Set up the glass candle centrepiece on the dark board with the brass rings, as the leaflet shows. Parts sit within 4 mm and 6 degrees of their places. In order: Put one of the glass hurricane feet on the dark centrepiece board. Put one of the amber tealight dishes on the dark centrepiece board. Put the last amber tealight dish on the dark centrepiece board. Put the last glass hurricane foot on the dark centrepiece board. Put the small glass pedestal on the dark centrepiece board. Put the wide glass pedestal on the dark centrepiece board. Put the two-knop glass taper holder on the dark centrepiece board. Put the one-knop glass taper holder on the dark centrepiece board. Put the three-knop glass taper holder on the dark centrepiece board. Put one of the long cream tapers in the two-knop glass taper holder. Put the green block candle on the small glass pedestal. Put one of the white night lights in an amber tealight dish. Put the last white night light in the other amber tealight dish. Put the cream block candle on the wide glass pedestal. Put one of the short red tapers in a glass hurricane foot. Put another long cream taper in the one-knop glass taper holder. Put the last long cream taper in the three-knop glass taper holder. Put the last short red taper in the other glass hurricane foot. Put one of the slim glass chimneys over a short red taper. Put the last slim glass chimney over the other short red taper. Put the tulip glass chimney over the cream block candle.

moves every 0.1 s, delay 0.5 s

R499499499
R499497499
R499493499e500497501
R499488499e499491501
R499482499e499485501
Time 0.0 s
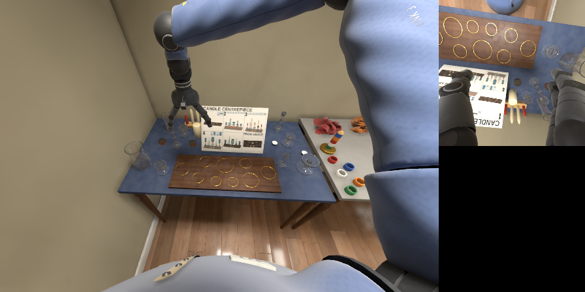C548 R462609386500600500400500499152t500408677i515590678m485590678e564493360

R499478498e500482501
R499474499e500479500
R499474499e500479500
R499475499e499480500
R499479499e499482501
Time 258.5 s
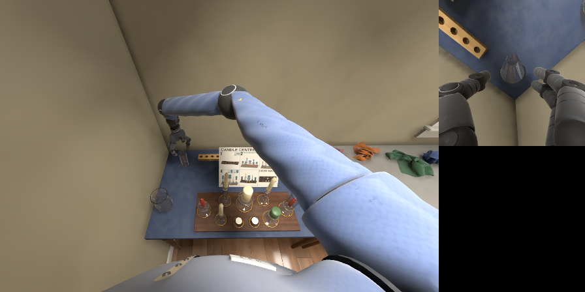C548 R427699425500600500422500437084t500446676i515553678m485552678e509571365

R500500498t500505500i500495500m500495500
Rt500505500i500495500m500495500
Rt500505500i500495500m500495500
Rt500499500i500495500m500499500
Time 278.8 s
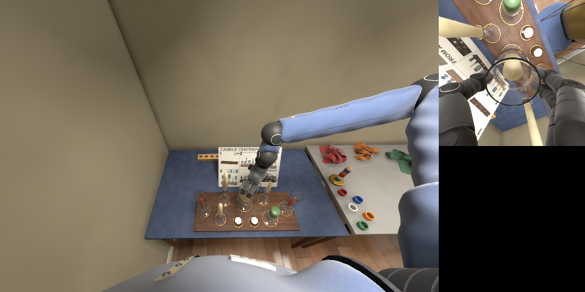C548 R538678343493600503441498419081t500448676i515551678m485552678e643551341

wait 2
R498500499501500500500
R498502499
R498503498501500499500
R500503497
R501501496
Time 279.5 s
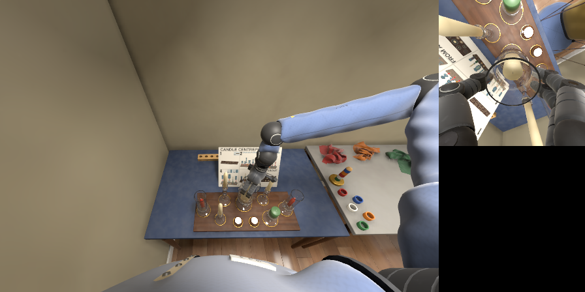C548 R538678343493600503441498419081t500448676i515551678m485552678e642551341

R502500496
R500499498499500499500
R497500501498500497500
R492500504498500496500
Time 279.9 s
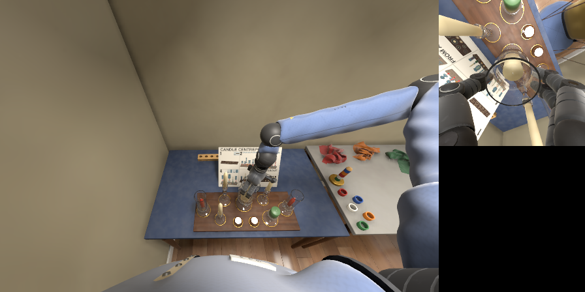C548 R537679343493600504441500419081t500448676i515551678m485552678e642552342

R490500504497500496500
R493500503498500497500
R497499501499500498500
R499499499
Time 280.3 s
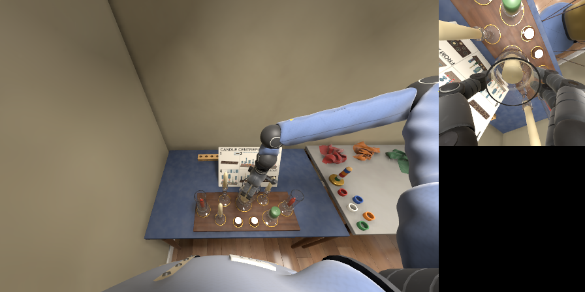C548 R538681342494600504441500419081t500448676i515551678m485552678e642553342

hold
hold
hold
hold
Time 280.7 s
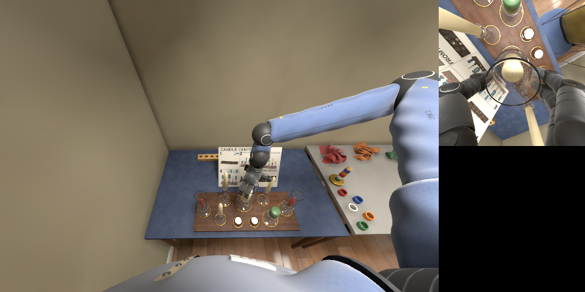C548 R536682344499600500441500419081t500448676i515551678m485552678e635552347

hold
R499498499t500508500i500492500m500493500
Rt500501500i500499500m500499500
Rt500499500i500501500m500501500
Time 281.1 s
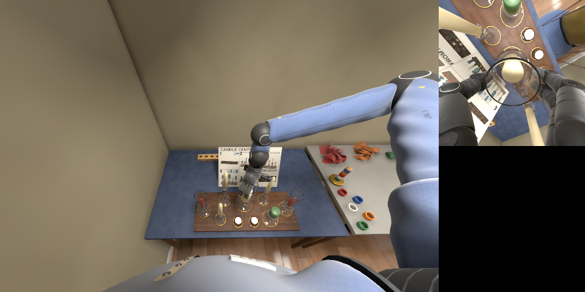C548 R536682344500600500441500419081t500448676i515551678m485552678e633552348

Rt500497500i500502500m500503500
Rt500497500i500503500m500504500
Rt500492500i500508500m500508500
R499499499t500490500i500511500m500508500
Rt500493500i500508500m500505500
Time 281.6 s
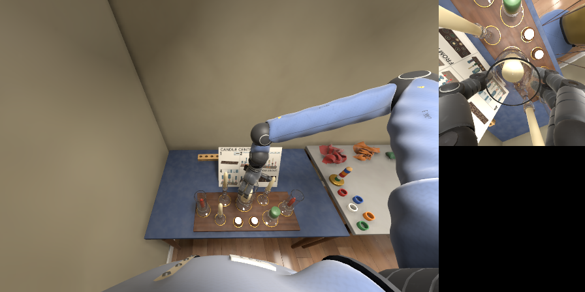C548 R536682344500600500441500419083t500447676i515552678m485553678e634552348

Ri500503499
hold
hold
hold
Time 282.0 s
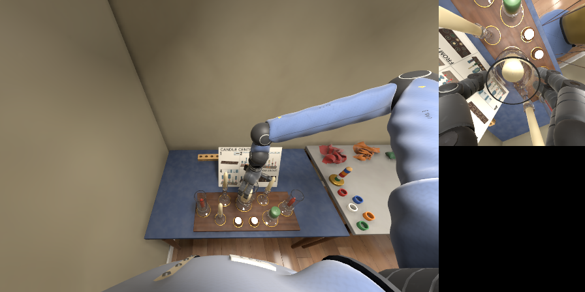C548 R536682344500600500441500419095t500441676i515558678m485559678e634552348

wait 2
R499496499
R499490498
R499483498e504488497
R499476499e505481496
R499471499
R499468499
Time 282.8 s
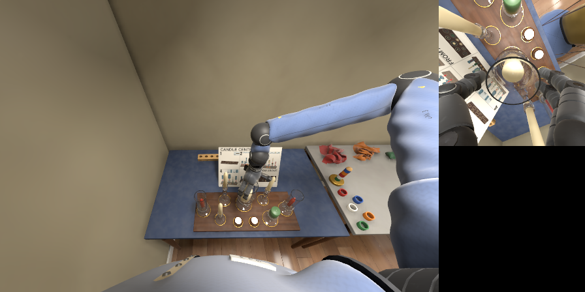C548 R536682344500600500441500419104t500436676i515563678m485562678e634552348

R499465499
R498466499
R499469499e506479493
R499473499e504481494
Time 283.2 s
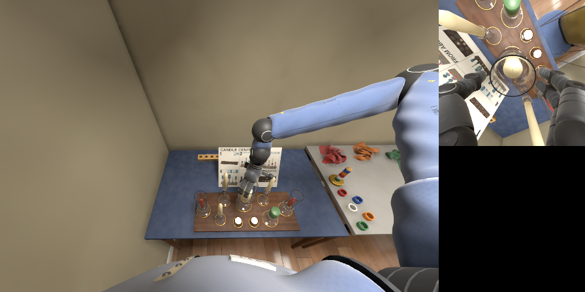C548 R536674344500600500441500419104t500436676i515563678m485562678e634547348

R498479499e504486495
R498486499e506492495
R499492499
hold
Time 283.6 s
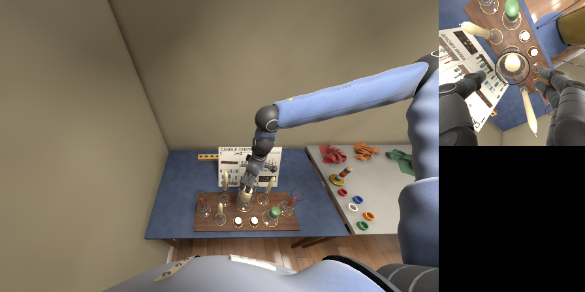C548 R536661344499600500441500419104t500436676i515563678m485562678e636538346

hold
hold
hold
hold
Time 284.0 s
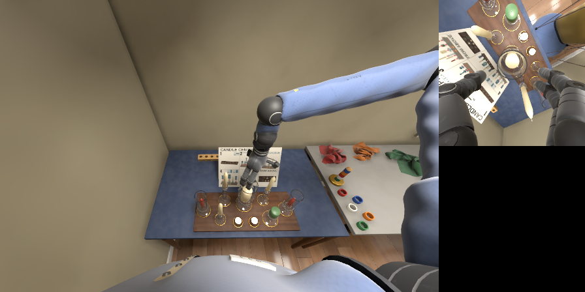C548 R536653344500600500441500419104t500436676i515563678m485562678e636532344

hold
hold
hold
hold
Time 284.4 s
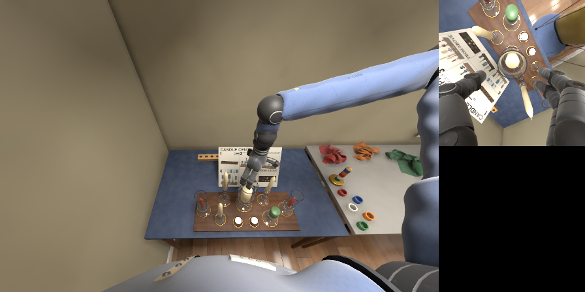C548 R536653344500600500441500419104t500436676i515563678m485562678e636531344

hold
hold
hold
hold
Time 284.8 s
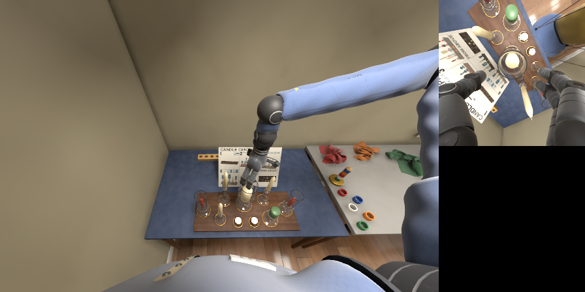C548 R536653344500600500441500419104t500436676i515563678m485562678e636531344

done
